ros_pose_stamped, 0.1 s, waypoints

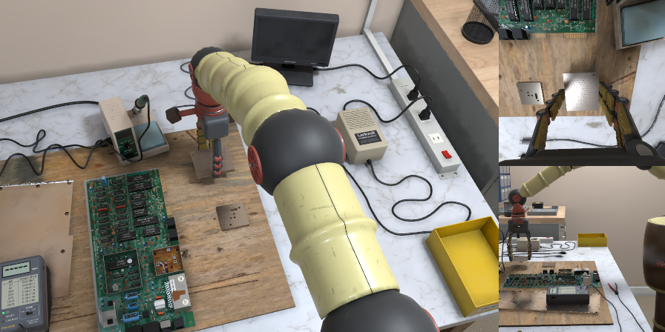R 623 -528 58, 0 0 -100, 73 -68 0, 71. Camera 241 70 1017, 25 -53 -81, -86 -50 6
pose: {position: {x: 0.6226, y: -0.5283, z: 0.0577}, orientation: {x: -0.918, y: -0.397, z: 0.001, w: 0.000}}
gripper: {position: 0.0712}

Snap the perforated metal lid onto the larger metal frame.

pose: {position: {x: 0.6266, y: -0.4865, z: 0.0848}, orientation: {x: -0.879, y: -0.476, z: 0.001, w: 0.000}}
gripper: {position: 0.0645}
